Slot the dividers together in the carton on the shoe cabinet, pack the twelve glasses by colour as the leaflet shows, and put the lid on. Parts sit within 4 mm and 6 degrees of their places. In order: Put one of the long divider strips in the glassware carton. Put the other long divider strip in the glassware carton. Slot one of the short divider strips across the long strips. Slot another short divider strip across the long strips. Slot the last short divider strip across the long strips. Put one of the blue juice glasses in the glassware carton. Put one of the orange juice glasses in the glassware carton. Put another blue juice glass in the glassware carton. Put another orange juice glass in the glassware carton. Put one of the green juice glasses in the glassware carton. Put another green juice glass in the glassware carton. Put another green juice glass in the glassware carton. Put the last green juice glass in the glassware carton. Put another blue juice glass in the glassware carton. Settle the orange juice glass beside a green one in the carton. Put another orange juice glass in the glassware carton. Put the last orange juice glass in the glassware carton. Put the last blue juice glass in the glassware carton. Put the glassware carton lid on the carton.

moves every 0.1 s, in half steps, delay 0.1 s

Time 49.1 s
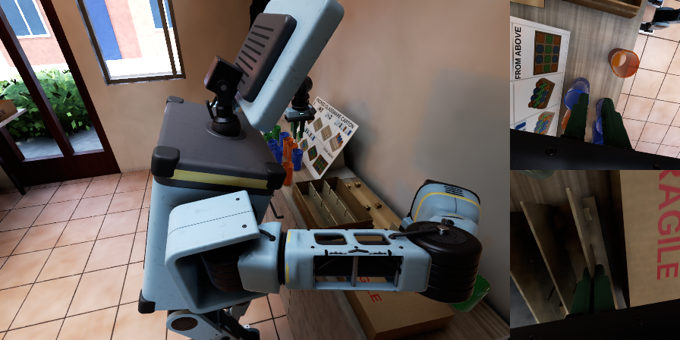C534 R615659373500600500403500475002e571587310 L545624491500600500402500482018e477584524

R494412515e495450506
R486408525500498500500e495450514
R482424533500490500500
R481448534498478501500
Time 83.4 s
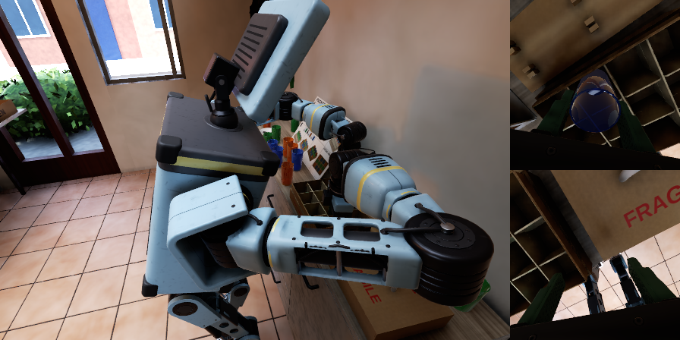C534 R555643381500600500491500400082e565578305 L579652435500600500443500418054e532591495

R498498501500500500500 L500516500
L500512500
hold
L500500500500500500516
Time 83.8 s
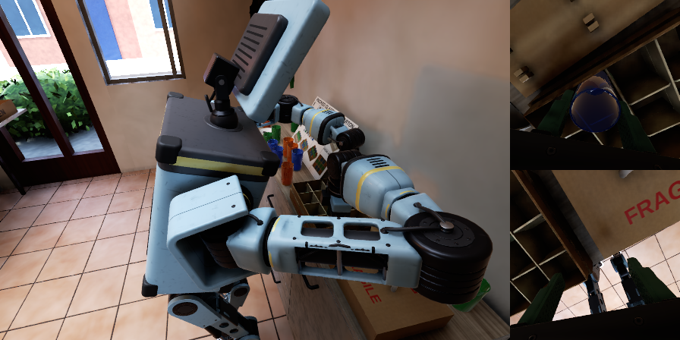C534 R555643382500600500491500400082e565578305 L580655435500600500443500418054e532592495

hold
hold
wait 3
L500498500
L500488500
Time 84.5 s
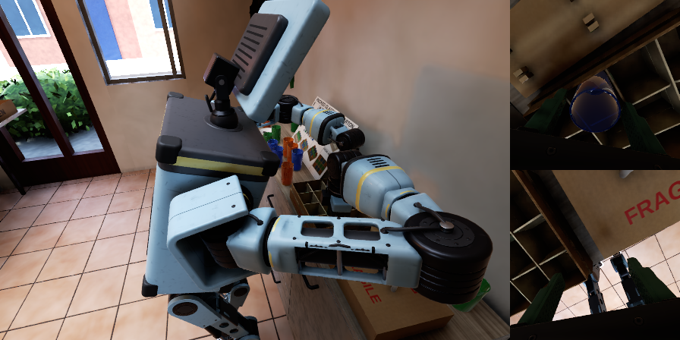C534 R555643382500600500491500400082e565578305 L579655435501600500443500418070e532592495

L498472501
L498448504
L497426512
L493422540
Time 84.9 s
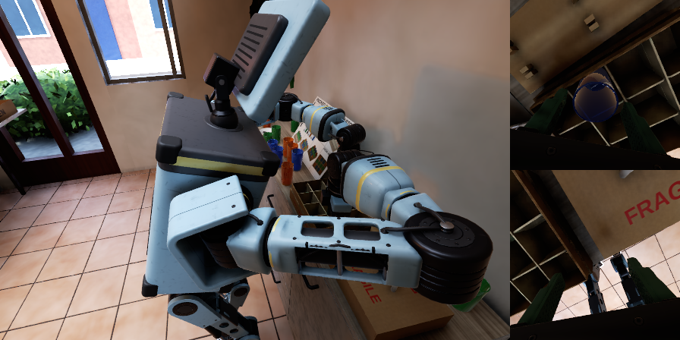C534 R555643382500600500491500400082e565578305 L579647436501600500443500418070e531587496

L487434570501500502512
L484458592
R500500500 L482482606e443490568
L481494612e437498570
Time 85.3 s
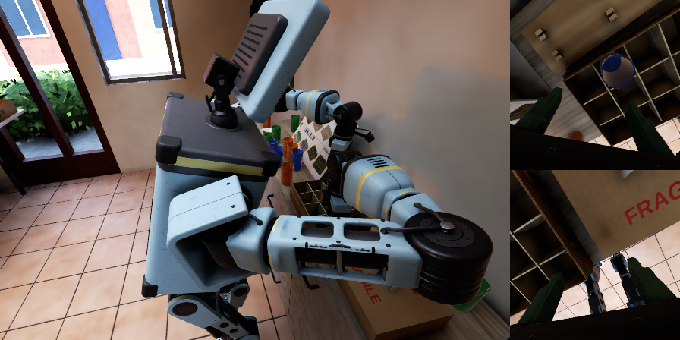C534 R555643382500600501491501400082e565578305 L576635452500600501443501418082e521583509

L480496610e437502562
L479500608e438508557
L482496609e437502550
L480500610500500500500
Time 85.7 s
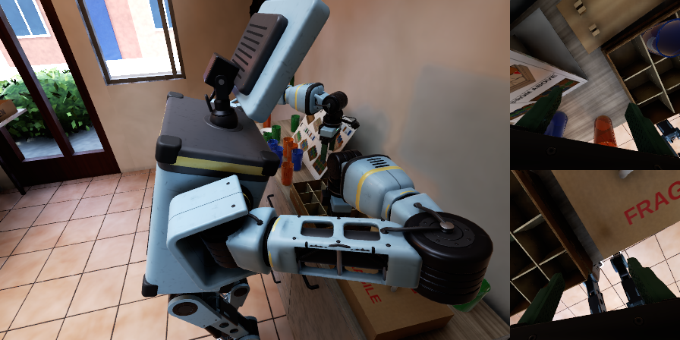C534 R555643382500600501491501400082e565578305 L572634476500600500443500418082e507584521

L482494609
L480496610
L480496607
L483498600
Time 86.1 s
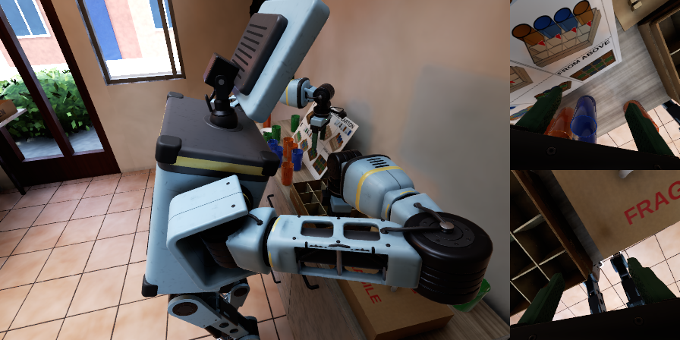C534 R555643382500600501491501400082e565578305 L568633500500600500443500418082e495585529

L485498586
L490498563
L493498538
L498500517
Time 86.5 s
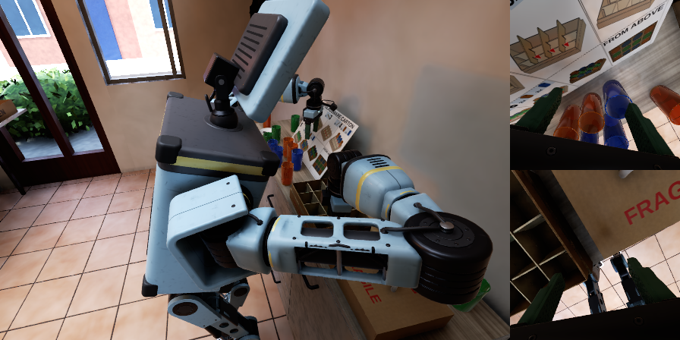C534 R555643382500600500491501400082e565578305 L565633516500600500443500418082e489586531

hold
hold
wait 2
B500503500
B500507500
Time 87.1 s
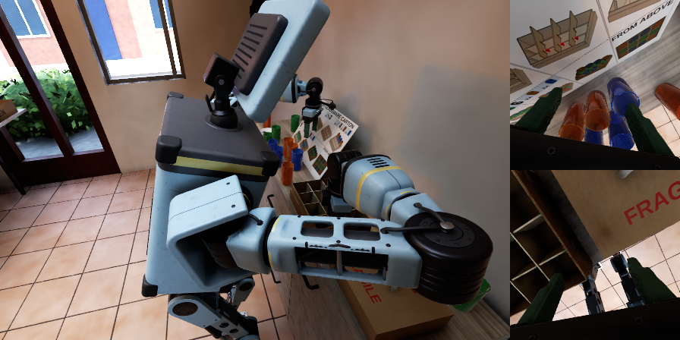C534 R555643382500600501491501400082e565578305 L564633517500600500443500418082e489587532

B500510500
B500513500
B500516500
B500519500
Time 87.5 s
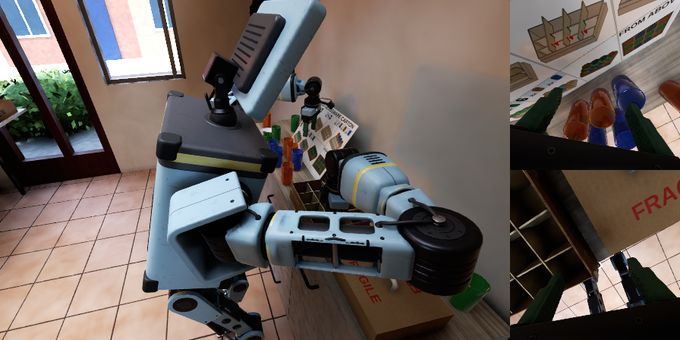C534 R554643386500600501491501400082e563578310 L563633522500600500443500418082e488586537

B500522500
B500525500
B500528500
B500530500
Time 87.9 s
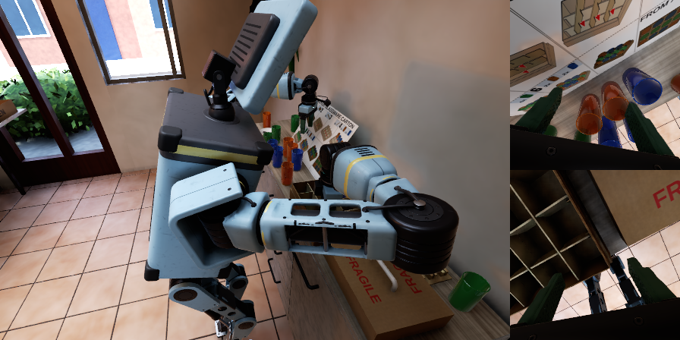C534 R552643396500600501491501400082e561578321 L561633532500600500443500418082e485586548

B500532500
B500534501
B500535501
B500536500
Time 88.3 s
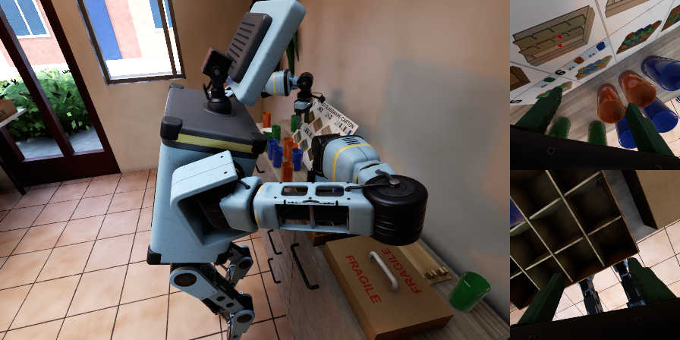C534 R549643410500600501492501400082e558578335 L558633546500600500443500418082e482586562

B500537500
B500538500
B500539500
B500540500
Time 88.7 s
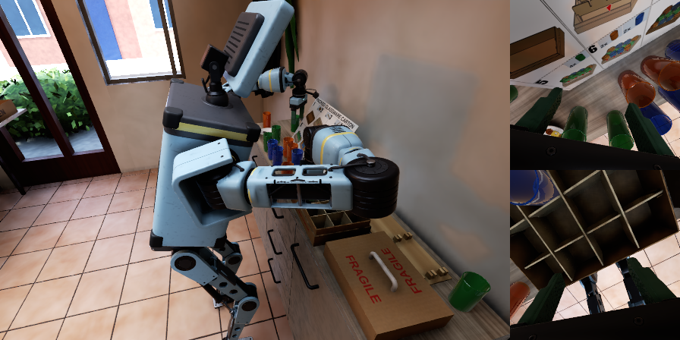C534 R545643426500600501492501400082e554578351 L554633562500600500443500418082e478586578

B500539500
B500539500
B500538500
B500537500
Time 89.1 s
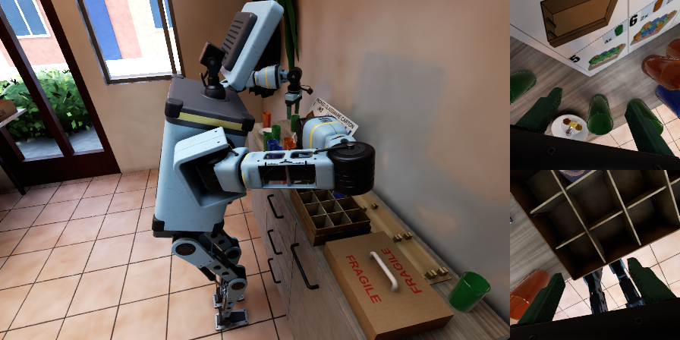C534 R541643443500600500492500400082e551578368 L550633579500600500443500418082e474586595

B499536500
B499534500
B500532501
B500530501
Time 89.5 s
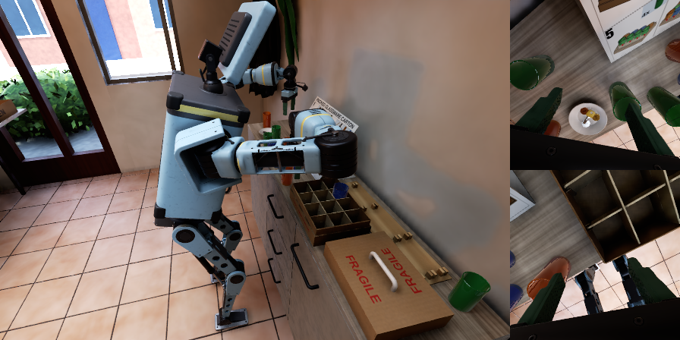C534 R538643458500600500492500400082e547578382 L547633594500600500443500418082e471586609

B500529500
B500526500
B500523500
B500520500
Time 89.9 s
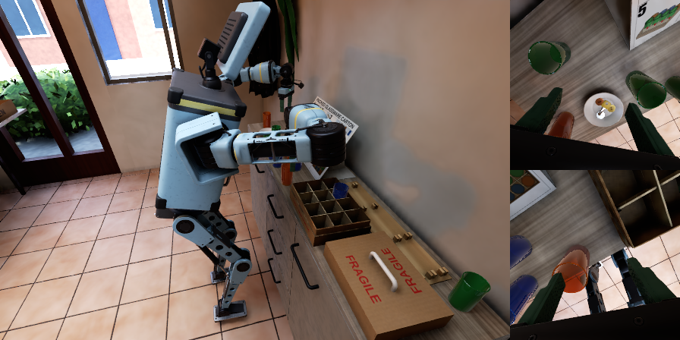C534 R535643470500600500492500400082e545578394 L544633606500600500444500417082e468586620

B500517500
B500514500
B500511500
B500508500
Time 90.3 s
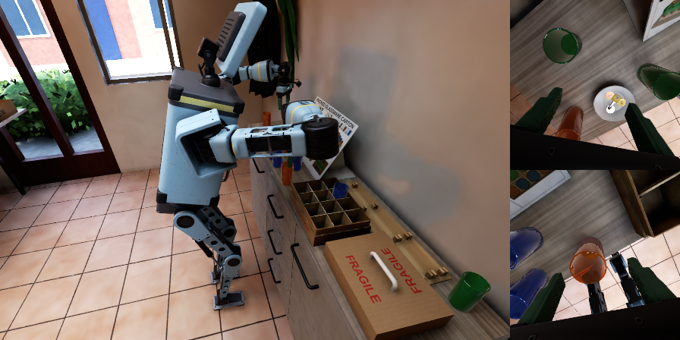C534 R533643477500600500492500400082e543578400 L542633612500600500443500417082e467586627

B500505500
hold
hold
hold
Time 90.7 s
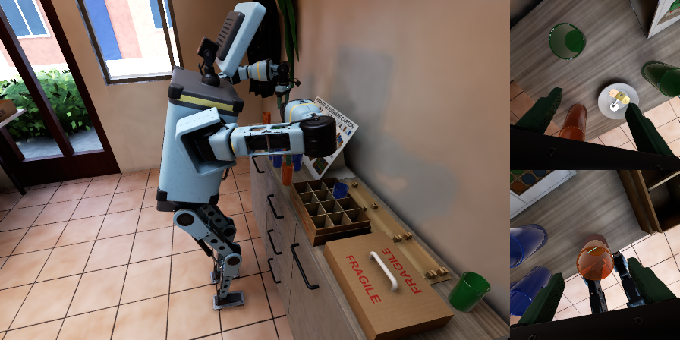C534 R533643478500600500492500400082e543578401 L542633614500600500443500417082e466586628

R498510501 L510504503
R497522502 L522512506
R498540501 L543522510
R500552500 L561530514
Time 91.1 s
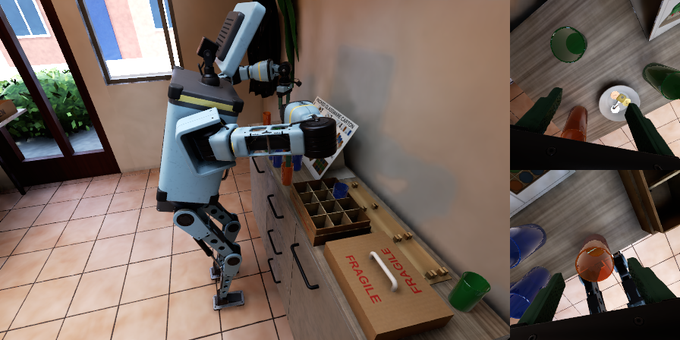C534 R533646478500600501492501400082e544581402 L545634615500600500444500417082e471587626

R500546497 L569534516
R502532499500500500468 L566534515500502500500
R500516500 L548524511
R498506501 L530514507
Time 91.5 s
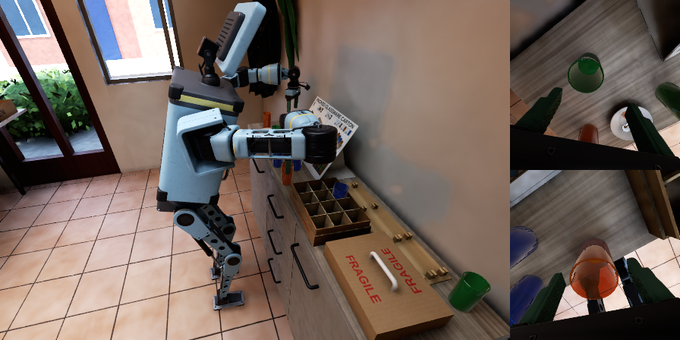C534 R533655478500600500492500400066e544585403 L559642618499600500443499418082e483590619

L514506505
L504504502
R499490498
R502474499500500500493
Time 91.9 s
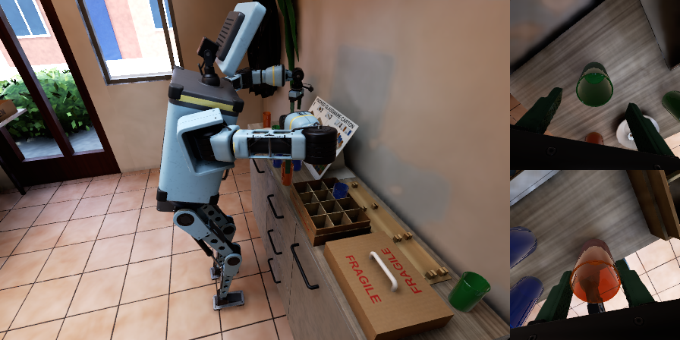C534 R533655478500600500492500400055e544585403 L562643619500600500443500418082e485590618

R504446499500500500504e494466495
R509426496e490458490
R525412486500502500500e484456475
R541414474500506500500e479460466
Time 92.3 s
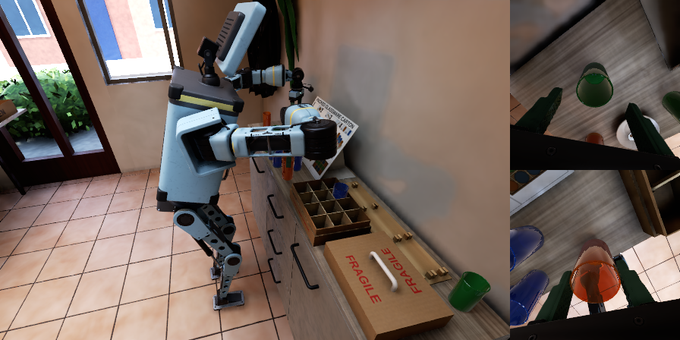C534 R534642477500600500492500400054e542577400 L562643619500600500443500418082e485590618

R558428464500518500500
R569450456500530500500
R582468449500536500500 L500498500
R590482443500534500500
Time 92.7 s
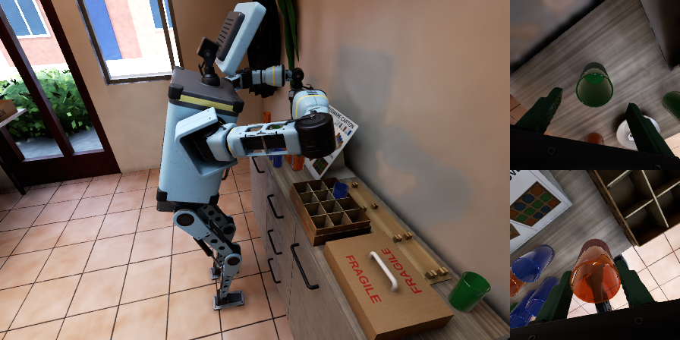C534 R547628469500600501476501403054e537574391 L562643619500600500443500418082e485590618

R590492440499532498500e486506471
R588496441499532498500e489504478
R582496446499528498500e493502488
R571496454499524498500e496504491
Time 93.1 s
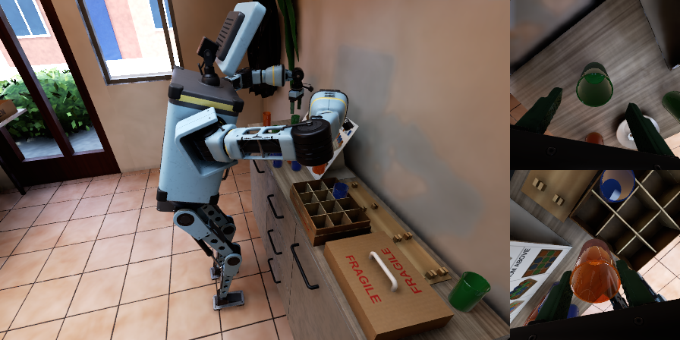C534 R567626457500600501453500412054e535575386 L562643619500600500443500418082e485590618

R552496469499518498500e499500498
R530500480500510500500
R514500492500504500500
R503500498
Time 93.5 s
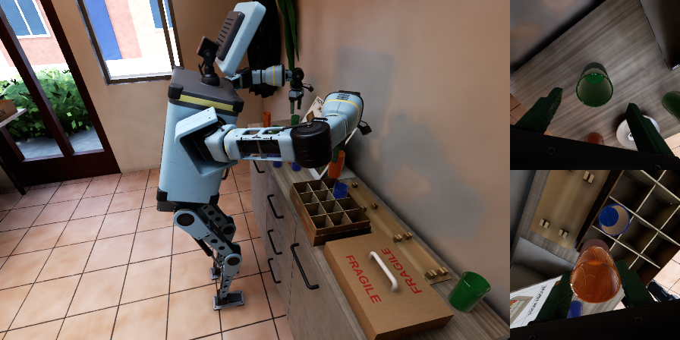C534 R577626451500600501443500418054e535576385 L562643619500600500443500418082e485590618

hold
hold
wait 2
R496508501
R491522502500498500500
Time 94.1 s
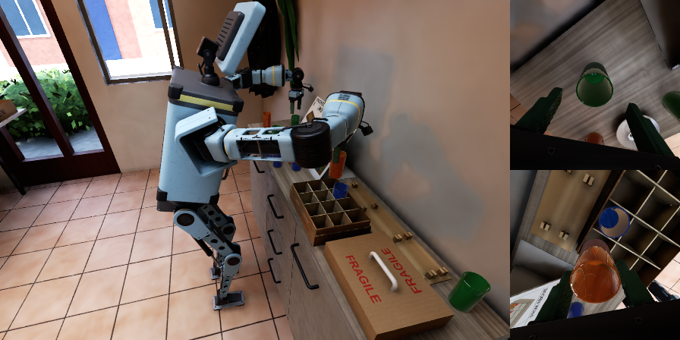C534 R577626451500600500443500418054e535576385 L562643619500600500443500418082e485590618

R493540500
R497552500
R499558498
R500558500
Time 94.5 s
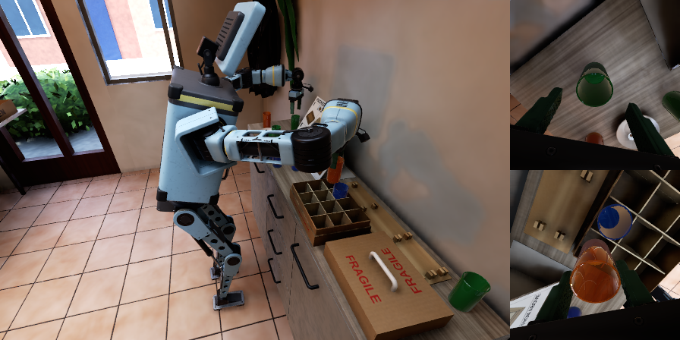C534 R575635451500600500444500417054e535581384 L562643619500600500443500418082e485590618

R500564500e505518504
R500566500499500498500
R500552500
R499536498
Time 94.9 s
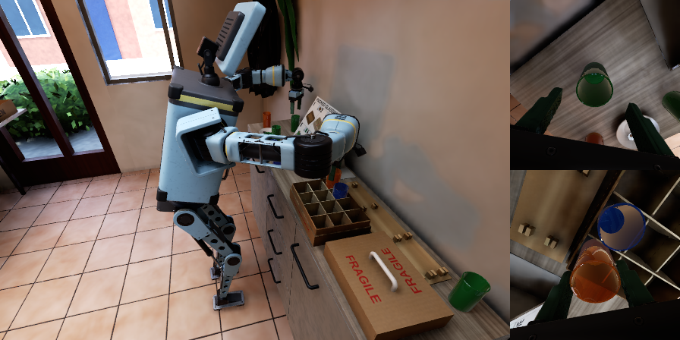C534 R576649451500600500444500417054e536585385 L562643619500600500443500418082e485590618

R499520498
R497512500
R498506501
R501502502500500500516
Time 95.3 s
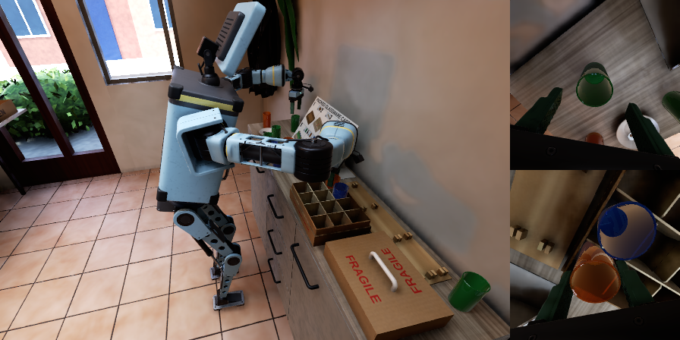C534 R575653451500600500444500417054e536587385 L562643619500600500443500418082e485590618

hold
R500500500
hold
hold
hold
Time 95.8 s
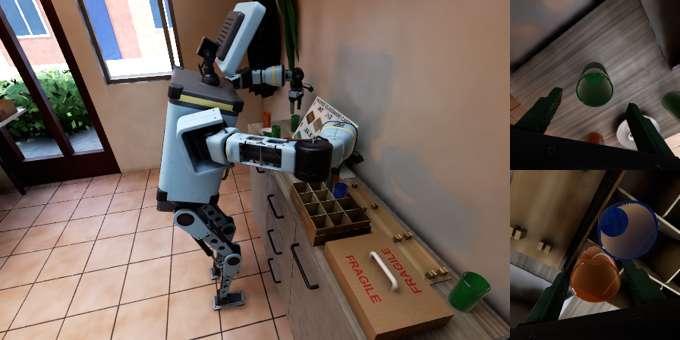C534 R575654451501600500444500417070e536587385 L562643619500600500443500418082e485590618

R500488500
R501472502
R496456508
R488450521501504502512
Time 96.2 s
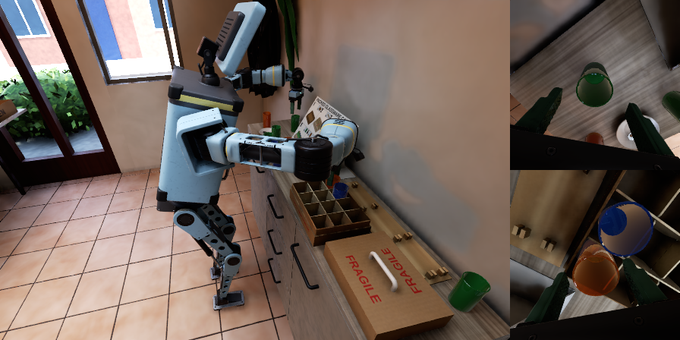C534 R575648452501600500444501417070e536585385 L562643619500600500443500418082e485590618

R477462550501510502500e513478528
R466482578498514501500e524480549
R456494595498518501500e528486561
R451496602500520500500e528488571
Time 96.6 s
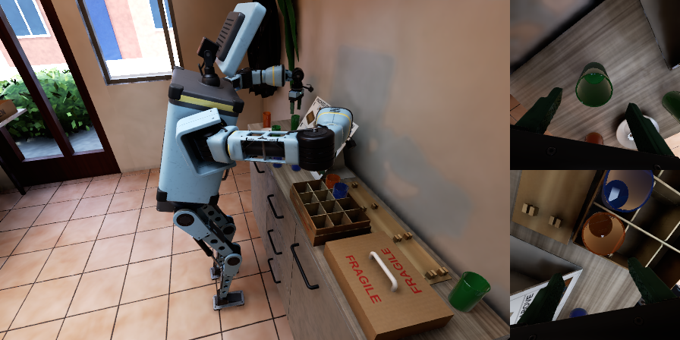C534 R568643466500600500436500423082e541581394 L562643619500600500443500418082e485590618

R452496603500520500500e526488578
R452496603500520500500e524490582
R452494603501520502500e519490586
R451496602501520502500e514492589
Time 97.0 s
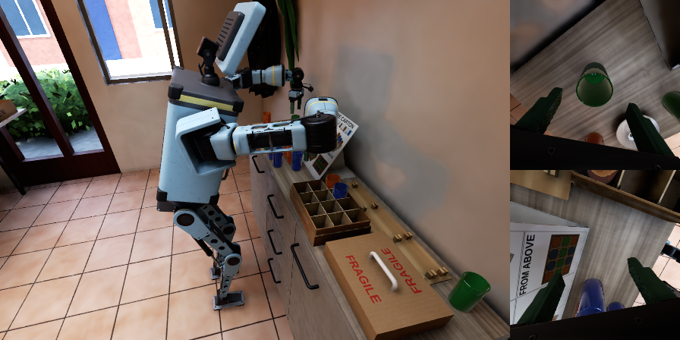C534 R557642488500600500425500434082e546579412 L562643619500600500443500418082e485590618

R455494594502518499500e508488584
R461498582500516500500
R472498559500512500500
R484496535502508499500
